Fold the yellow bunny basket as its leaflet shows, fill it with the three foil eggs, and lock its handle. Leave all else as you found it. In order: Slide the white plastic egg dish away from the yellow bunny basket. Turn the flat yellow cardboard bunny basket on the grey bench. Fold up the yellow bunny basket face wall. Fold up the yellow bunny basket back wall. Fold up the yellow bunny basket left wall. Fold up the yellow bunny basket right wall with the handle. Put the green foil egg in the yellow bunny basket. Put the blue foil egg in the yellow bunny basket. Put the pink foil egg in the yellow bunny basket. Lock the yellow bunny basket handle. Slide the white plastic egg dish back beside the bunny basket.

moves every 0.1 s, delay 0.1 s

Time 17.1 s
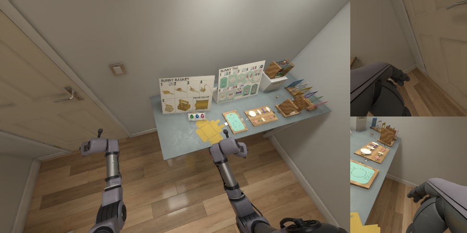C560 R589682297500599513600501498096t515488623i526605624m505606625r484606622l460602603e575652212 L372687302489596524599508514096t515512623i526395624m505394625r484394622l460398603e438647220

hold
B501497499
B504490498
B508480496
B512470494
B516462492
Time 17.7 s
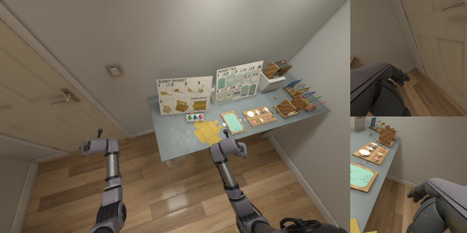C561 R594683297500599513600501496096t515488623i526605624m505606625r484606622l460602603e579653213 L376687306489596524599508512096t515512623i526395624m505394625r484394622l460398603e442647224

B518455491
B521448489
B523442488
B524439488
B524440488
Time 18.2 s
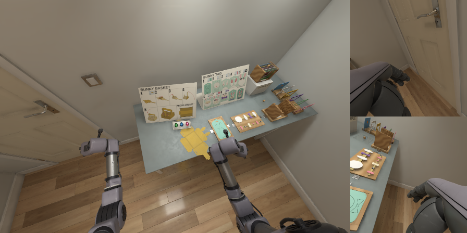C561 R594680297500599513600501498096t515488623i526605624m505606625r484606622l460602603e577650211 L376685302489596524599507514096t515512623i526395624m505394625r484394622l460398603e439645218

B524439487
B523441488
B521445489
B520450490
B517457491
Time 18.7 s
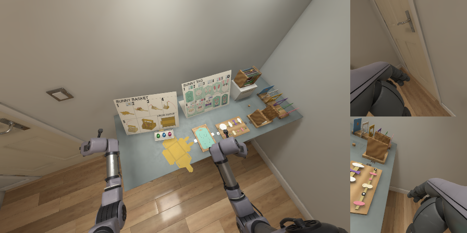C560 R595684297500599513600501497096t515488623i526605624m505606625r484606622l460602603e579655212 L377689304489596524599507513096t515512623i526395624m505394625r484394622l460398603e442649222

B515464492
B511473494
B507482496
B503492499
hold
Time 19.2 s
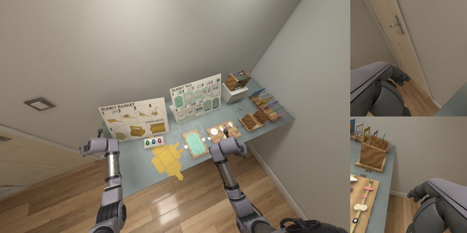C561 R588681299500599513600501498096t515488623i526605624m505606625r484606622l460602603e573652215 L370686305489596524599508514096t515512623i526395624m505394625r484394622l460398603e436646223

hold
hold
hold
hold
hold
R511503496506492494500 L495501491502504507500
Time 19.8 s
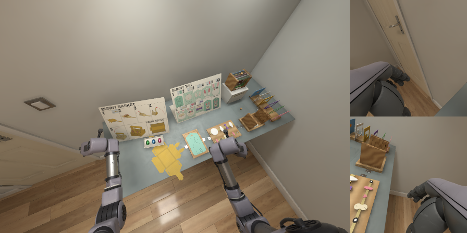C561 R587681299500599513600501498096t515488623i526605624m505606625r484606622l460602603e573652214 L370686305489596524599508514096t515512623i526395624m505394625r484394622l460398603e436646223

R521506491512484488500 L492501482505509515500
R520506485512479487500 L496501477506512517500
R512501488512476488500 L499497482506514516500
R501497490511474490500 L503493487505515515500
R492496488510472492500 L509493487504517514500
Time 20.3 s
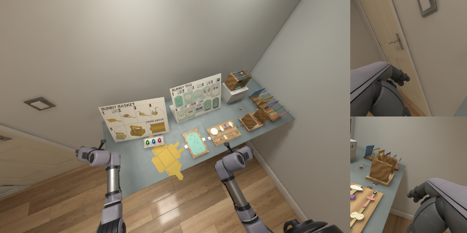C561 R595682295511594533593479530096t515488623i526605624m505606625r484606622l460602603e584642189 L367684297471589536594533496096t515512623i526395624m505394625r484394622l460398603e437651202

R484496487508470493500 L515492489504519513500
R476496488507469495500 L520490492504519512500
R468493494507469497500 L523485499505520512500
R464490501507471498500 L525482504505521511500
R459488506508471499500 L527481509504522510500
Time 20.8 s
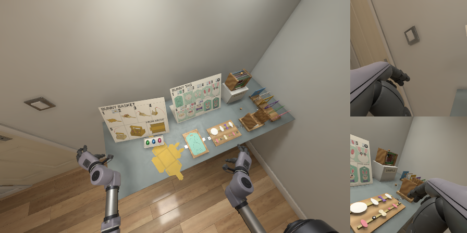C561 R585680291500588548565464567096t515488623i526605624m505606625r484606622l460602603e592631175 L376679294466579552579553471096t515512623i526395624m505394625r484394622l460398603e438652185

R457489507508471499500 L529481511504522509500
R455490504507471499500 L534482509503523509500
R454493498505471499500 L537485506502523509500
R455497491503470498500 L539490503500523508500
R455501485501469497500 L542494500498524507500
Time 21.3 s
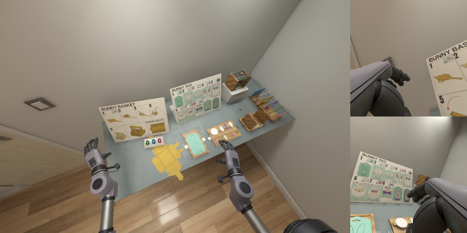C561 R560674292476582552522453585096t515488623i526605624m505606625r484606622l460602603e596628174 L393669298477570567550568447096t515512623i526395624m505394625r484394622l460398603e436650175

R458504479499470497500 L543497496497524507500e492494484
R461507474498471497500 L542500492495524507500e489493484
R466512468496471496500 L543505488494523506500e491492485
R471514465495471495500 L542508485492523506500
R476515469495472494500 L540509484491523506500
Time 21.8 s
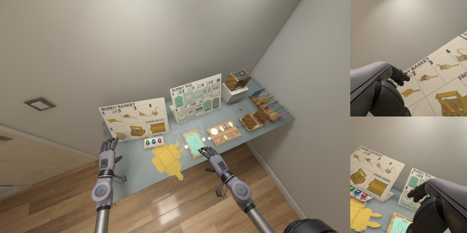C561 R536679277458586529465455582096t515488623i526605624m505606625r484606622l460602603e601627177 L420670294498575566509566425096t515512623i526395624m505394625r484394622l460398603e432646165

R480514479496474493500 L535509485491522506500
R484511498500476492500 L529508489491521507500
R488507515503479491500 L523507492491519508500
R490504528506481490500 L518507493490518509500
R494503535507484489500 L513508492490517509500
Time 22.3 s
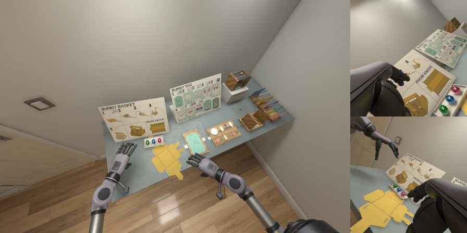C561 R527685274464593511427465558096t515488623i526605624m505606625r484606622l460602603e603635192 L437675287508586551469551419096t515512623i526395624m505394625r484394622l460398603e427645165

R498500541507486487500 L507509491489516509500
R501496548508488486500 L502510491488514510500
R504492554509491485500 L496509491487512512500
R506490552508493486500 L493508491487510511500
R505492532505496491500 L494505494492506507500
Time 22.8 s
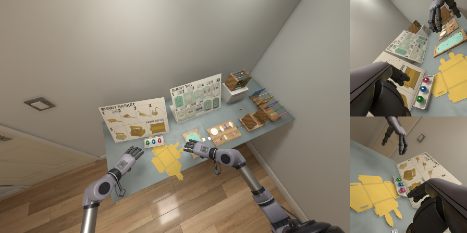C561 R528683299485597520409479535096t515488623i526605624m505606625r484606622l460602603e600643220 L438681280500596529441523423096t515512623i526395624m505394625r484394622l460398603e420644171

R502497510
hold
hold
hold
hold
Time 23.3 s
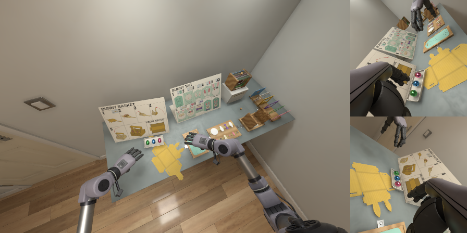C561 R529682305490597522407483533096t515488623i526605624m505606625r484606622l460602603e599643222 L437682279497597525438517424096t515512623i526395624m505394625r484394622l460398603e420644172

R500500499
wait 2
Rm500499500
Rm500485500r501492501l500499501
Rm500453485r503462496l504480506
Ri500499500m500445465r505438470l511449497
Rm500459453r504448450l512439470
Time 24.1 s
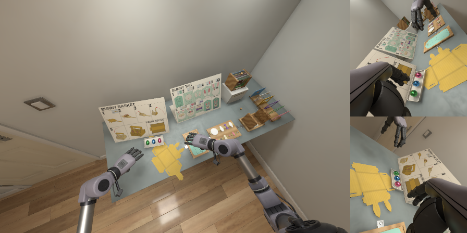C561 R529682305490597522407483533092t515488623i526605624m505585623r485592623l462596606e599643222 L437682279497597524438517424096t515512623i526395624m505394625r484394622l460398603e420644172

Rm500483465r501474455l507461452
Rr500496474l502487464
Rm500499495r500500491
Rr500500495l500500495
Rr500500498 Lt505497501i500497499m500499500
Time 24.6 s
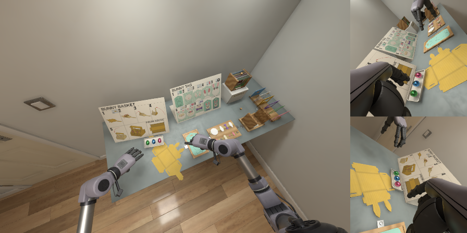C561 R529682305490597522407483533071t515488623i526604624m505544575r489540568l473537563e599643222 L437682279497597525438517424096t515512623i526395624m505394625r484394622l460398603e420644172

Lt534476501i501487494m500492499r500497499
Lt557446489i502478488m500478495r499488496l499496497
Lt552421469i504467475m500465486r498475488l498492495
Lt514413454i503476480m500469484r497473484l497485488
Lt484435462i502487488m500481487r498481487l496483485
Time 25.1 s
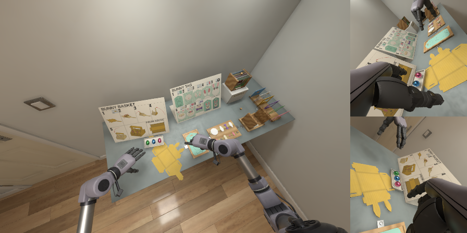C561 R529682305490597522407483533071t515488623i526604624m505544575r489540566l473537560e599643222 L437682279497597524438517424067t579447604i529366608m505364616r482375614l459394601e420644172

Li501495494m500490491r499490492l498489490
Lt486490496i500499498m500496496
Lt496503506i499505505m500522514r501508506l500501500
Lt493511513i498515512m500580515r505554518l505523515
Lt485517516i498522515m500605476r508595493l514565509
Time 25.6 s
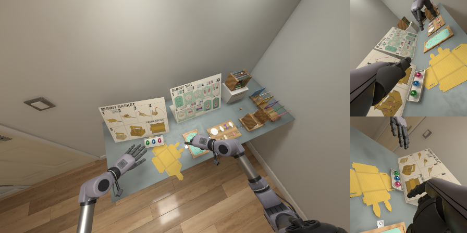C561 R529682305490597522407483533071t515488623i526604624m505544575r489540566l473537560e599643222 L437682279497597525438517424021t558401580i529365606m505365616r481367608l457382590e420644172

Lt477516512m500577441r507586452l516579475
Li499509504r503544440l511555453
Lt490507502i500503501r500508462
Lt497505501i500502500m500500494
Lt499503501i500498499r500500496l500500495
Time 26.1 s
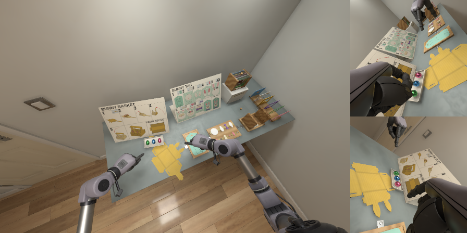C561 R529682305490597522407483533071t515488623i526604624m505544575r489540566l473537560e599643222 L437682279497597525438517424000t534420594i526392623m505460565r489463561l473465559e420644172

R498501495500499500500t500503501i499492501 L500502504i500497498l500499496
R495504488501497500500t500507501i499489501 L501504510t499500500i500496497
R491507481503494500500t500509501i499488501 L502506516502501501500i500497498
R487508477504490500500t500510500i499490500 L501508521504502502500i500497498
R484509475505487500500t500510500i499490500 L501509522504502502500i500496497
